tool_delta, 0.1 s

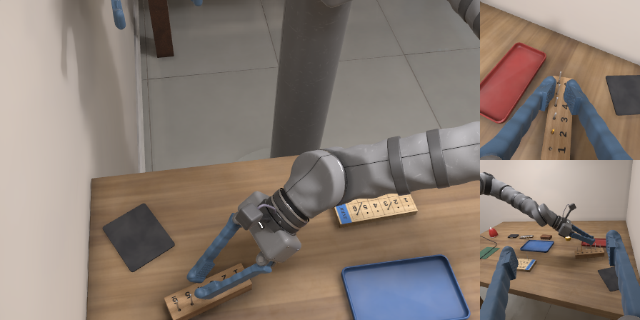R -130 524 706, 48 7 -88, -88 -2 -48, 124. L -52 734 310, -71 60 -37, -45 3 89, 13. Camera 818, 1 80 60, 100 -1 0

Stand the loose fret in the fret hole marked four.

R500500500 L521499454500497498540
